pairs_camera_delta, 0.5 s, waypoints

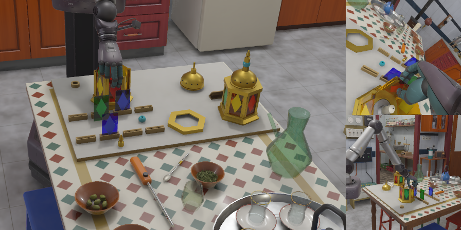R -192 -109 1806, -6 88 47, 26 47 -85, 16, tips 15 32 124, 24 62 125, 7 62 125, -10 40 62, -22 40 56. Camera 1039, 8 -83 -55

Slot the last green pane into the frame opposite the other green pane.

position x=+1 y=-45 z=-37 rotation rx=+0.1 ry=-1.5 rz=-1.0 thumb thumb_x=+0 thumb_y=+0 thumb_z=+0 index index_x=+0 index_y=+1 index_z=+0 middle middle_x=+0 middle_y=+1 middle_z=+0 ring ring_x=+0 ring_y=+0 ring_z=+3 little little_x=+0 little_y=+0 little_z=+3
